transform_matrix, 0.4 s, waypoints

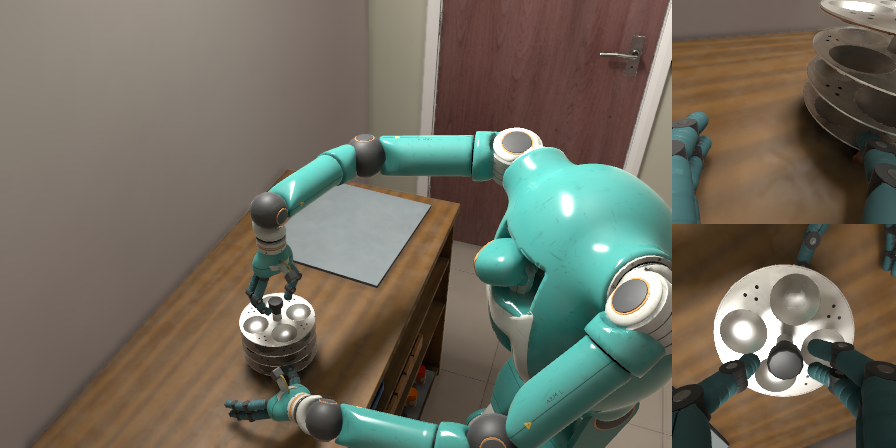R 575 -172 173, 2 -1 -100, 89 45 1, 42, tips 0 -30 145, 12 29 146, -12 29 146. L 631 -53 37, 45 -78 -44, -86 -50 1, 126, tips 0 75 146, 12 -74 147, -12 -74 147. Base. Camera 627 840 1091, -15 -80 -58, -98 20 -3
right matrix: -0.451 0.892 0.021 0.575 0.892 0.451 -0.009 -0.172 -0.017 0.015 -1.000 0.173; gripper: 0.042; thumb: 0.000 -0.030 0.145; index: 0.012 0.029 0.146; middle: -0.012 0.029 0.146
left matrix: 0.231 -0.864 0.448 0.631 -0.376 -0.504 -0.778 -0.053 0.898 0.012 -0.441 0.037; gripper: 0.126; thumb: 0.000 0.075 0.146; index: 0.012 -0.074 0.147; middle: -0.012 -0.074 0.147
base: 0.000 0.000 0.000

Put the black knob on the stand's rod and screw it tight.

right matrix: -0.458 0.889 0.021 0.574 0.889 0.459 -0.009 -0.173 -0.017 0.015 -1.000 0.173; gripper: 0.033; thumb: 0.000 -0.026 0.145; index: 0.012 0.025 0.146; middle: -0.012 0.025 0.146
left matrix: 0.224 -0.864 0.451 0.631 -0.385 -0.504 -0.773 -0.052 0.895 -0.001 -0.446 0.034; thumb: 0.000 0.073 0.146
